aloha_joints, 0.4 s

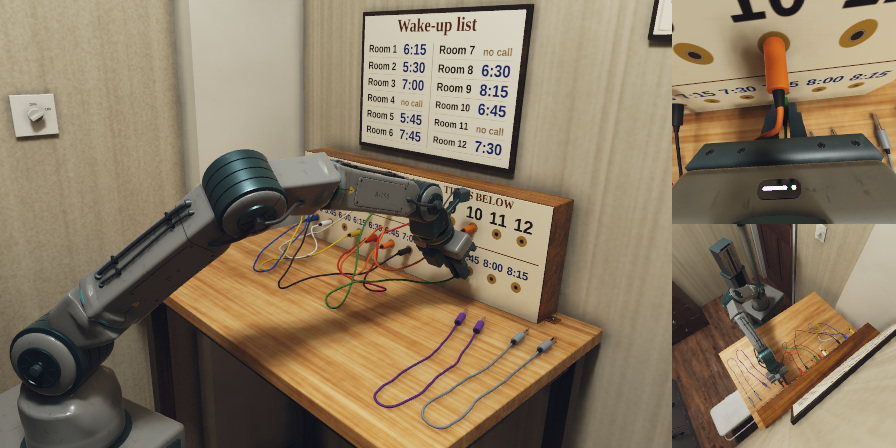R joints 69 45 50 76 -36 35 2, 643 -435 69, 60 -22 -77, -34 -94 1, 12. Torso joints 305. Camera -377 -720 497, 83 47 -31, 50 -87 2
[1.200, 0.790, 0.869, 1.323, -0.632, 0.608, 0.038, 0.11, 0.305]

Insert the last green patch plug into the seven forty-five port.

[1.176, 0.807, 0.858, 1.297, -0.641, 0.576, 0.046, 0.00, 0.305]
